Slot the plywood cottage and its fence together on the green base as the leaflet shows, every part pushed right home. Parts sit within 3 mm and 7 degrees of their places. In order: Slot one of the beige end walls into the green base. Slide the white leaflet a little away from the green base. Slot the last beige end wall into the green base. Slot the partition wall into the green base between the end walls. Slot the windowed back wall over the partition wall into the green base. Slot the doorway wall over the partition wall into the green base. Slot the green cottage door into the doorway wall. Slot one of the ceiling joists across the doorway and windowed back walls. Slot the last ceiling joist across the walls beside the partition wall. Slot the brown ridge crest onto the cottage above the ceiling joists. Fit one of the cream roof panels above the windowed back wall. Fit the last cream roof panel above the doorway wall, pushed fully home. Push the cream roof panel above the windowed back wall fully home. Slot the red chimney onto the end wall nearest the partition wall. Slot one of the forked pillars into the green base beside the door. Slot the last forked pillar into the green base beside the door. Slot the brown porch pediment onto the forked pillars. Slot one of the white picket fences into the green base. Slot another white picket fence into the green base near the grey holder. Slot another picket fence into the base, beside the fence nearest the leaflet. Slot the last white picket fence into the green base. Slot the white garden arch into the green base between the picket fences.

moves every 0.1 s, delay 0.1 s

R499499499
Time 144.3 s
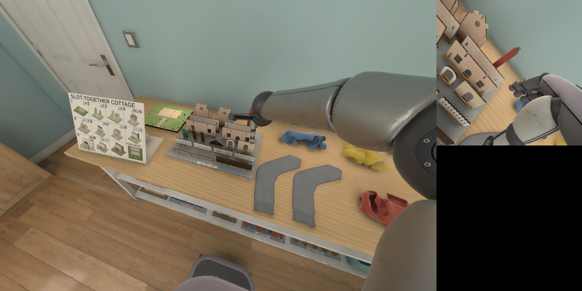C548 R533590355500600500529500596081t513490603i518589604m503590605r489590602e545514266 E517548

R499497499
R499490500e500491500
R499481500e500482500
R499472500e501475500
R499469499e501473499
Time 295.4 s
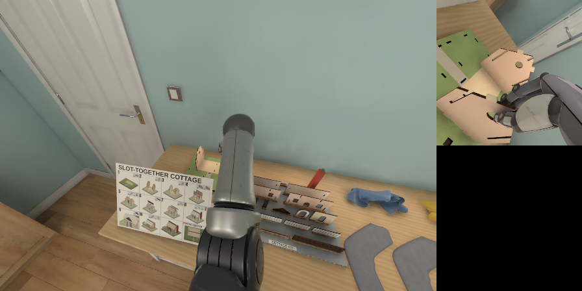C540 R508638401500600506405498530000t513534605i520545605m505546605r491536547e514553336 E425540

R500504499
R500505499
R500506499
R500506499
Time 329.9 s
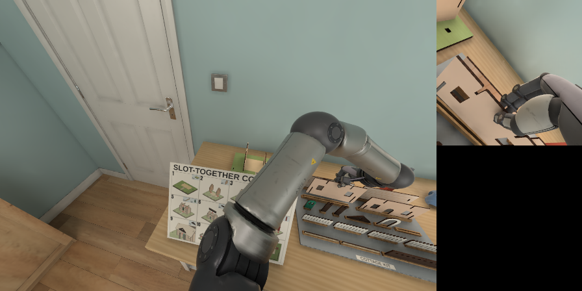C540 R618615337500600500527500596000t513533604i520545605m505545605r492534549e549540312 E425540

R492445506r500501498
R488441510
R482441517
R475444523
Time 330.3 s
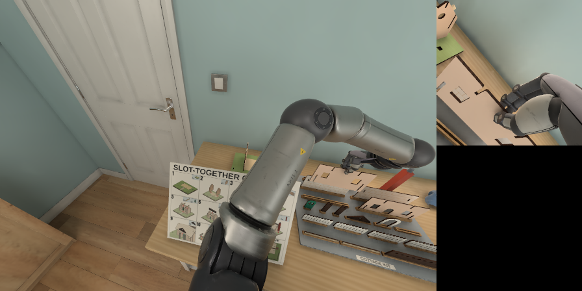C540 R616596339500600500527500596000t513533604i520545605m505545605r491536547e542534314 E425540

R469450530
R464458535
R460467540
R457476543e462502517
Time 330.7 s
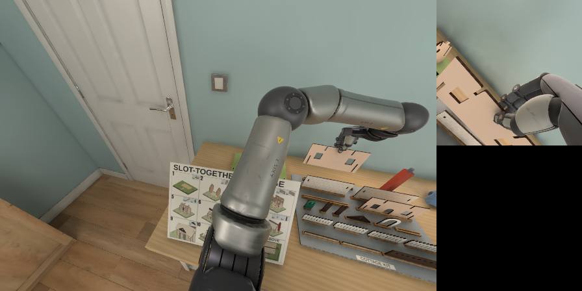C540 R606580350501600500527500596000t513533604i520545605m505545605r491536547e530529317 E425540

R455484545e462505517
R454491546e463507516
R453497547e464507513
R453502547e466508511
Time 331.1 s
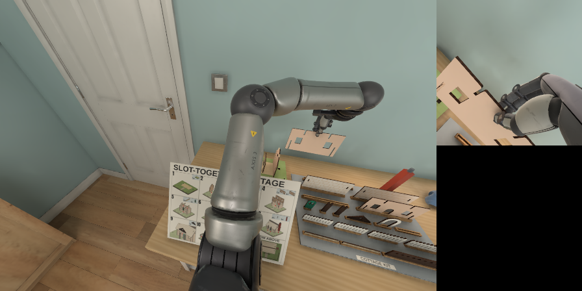C540 R591575366501600499527500596000t513533604i520545605m505545605r491536547e517530323 E425540

R453506546e469509509
R454510546e472511509
R456513543e475512508
R459516540e479511507
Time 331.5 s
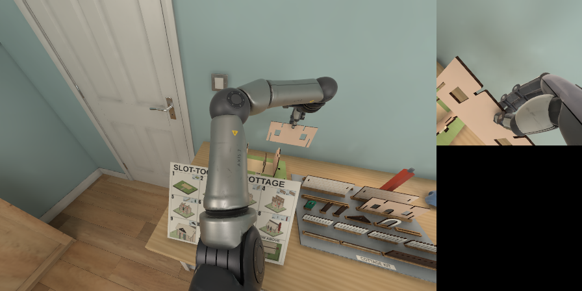C540 R575577382500600499527500596000t513533604i520545605m505545605r491536547e506533326 E425540

R464518535e483512507
R469520530
R475521525
R481521519
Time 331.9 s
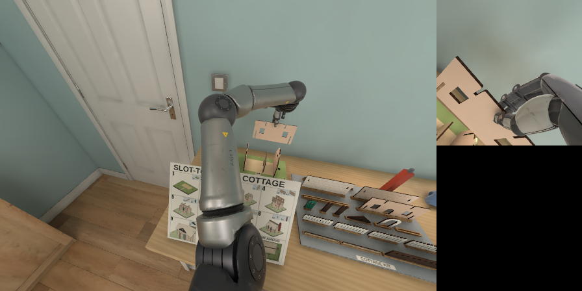C540 R563584394501600500527500596000t513533604i520545605m505545605r491536547e499537328 E425540

R487520512
R492518507
R495513503
R498507500
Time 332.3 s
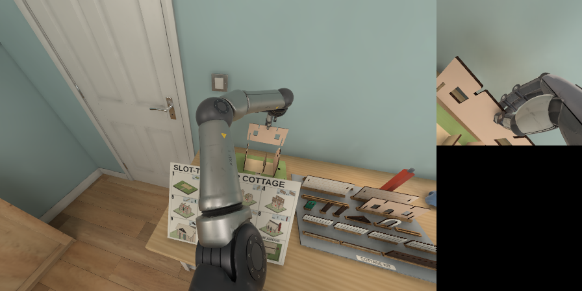C540 R559591399500600500527500596000t513533604i520545605m505545605r491536547e497539330 E425540

hold
hold
hold
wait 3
R500499499
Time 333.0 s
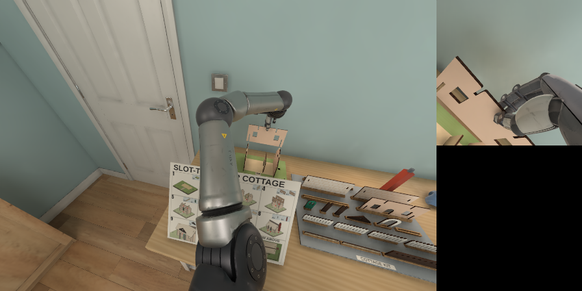C540 R559592399500600500527500596000t513533604i520545605m505545605r491536547e497539330 E425540

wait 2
R500500499
R500502500501500500500
R500504501
R500505501502499499500e501505503
R501505501
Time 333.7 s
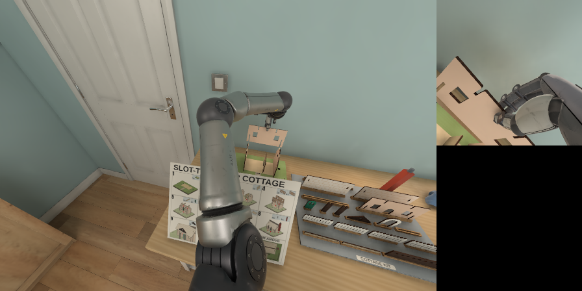C540 R559593399500600501527499596000t513533604i520545605m505545605r491536547e497540330 E425540

R501506501502499499500
R500506501
R500506501
R500506500
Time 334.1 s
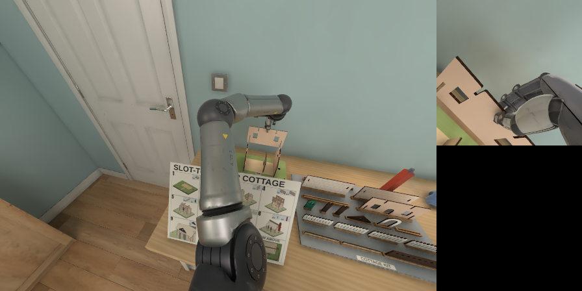C540 R560596400501600502526497597000t513533604i520545605m505545605r491536547e498541330 E425540

R499506500
R499506499
R499506499
R499505499
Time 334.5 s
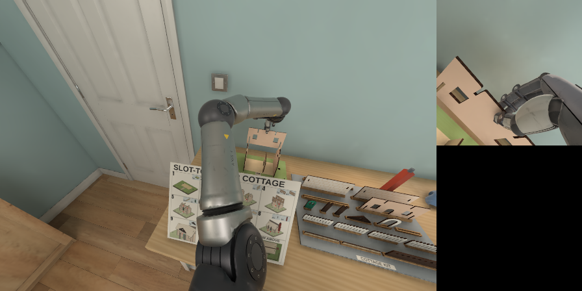C540 R560598400501600503525497597000t513533604i520545605m505545605r491536547e498541331 E425540

R499505498
hold
R499502496
R498500496
